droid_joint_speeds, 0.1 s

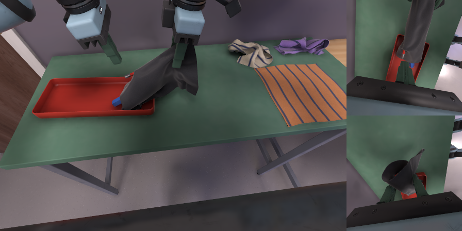R joints 148 23 -104 89 -67 76 -26, 553 -56 141, 9 16 -98, -100 2 -8, 42. L joints 127 27 -74 90 93 -97 -27, 561 93 142, 8 -17 -98, -100 1 -8, 0. Torso joints 313. Base. Head -7 56. Camera 214 -9 381, 55 -7 -83, -12 -99 0

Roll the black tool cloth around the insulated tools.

[0.00, 0.00, 0.00, 0.00, 0.00, 0.00, 0.00, 0.66, -0.11, 0.17, 0.10, 0.12, 0.10, 0.09, -0.03, 0.94, 0.000, 0.000, 0.000, 0.00, 0.00, 0.00]
